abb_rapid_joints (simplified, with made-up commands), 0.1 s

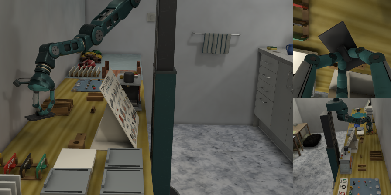R joints -57 54 33 13 -49 159, 402 537 164, 0 0 -100, -29 -96 0, 8, tips 0 -8 149, 19 11 152, -6 3 151. Torso joints 777. Base. Camera 46 1908 620, -4 -96 -27, -100 3 3
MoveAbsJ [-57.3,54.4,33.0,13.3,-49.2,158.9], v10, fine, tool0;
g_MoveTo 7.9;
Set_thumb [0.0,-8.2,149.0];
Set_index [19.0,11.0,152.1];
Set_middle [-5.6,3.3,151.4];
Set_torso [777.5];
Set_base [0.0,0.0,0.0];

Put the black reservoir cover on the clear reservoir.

MoveAbsJ [-57.4,54.9,30.9,13.5,-47.7,158.4], v200, fine, tool0;
g_MoveTo 0.0;
Set_thumb [0.0,-2.2,145.4];
Set_index [1.2,0.7,143.0];
Set_middle [8.8,-5.4,141.4];
Set_torso [802.1];
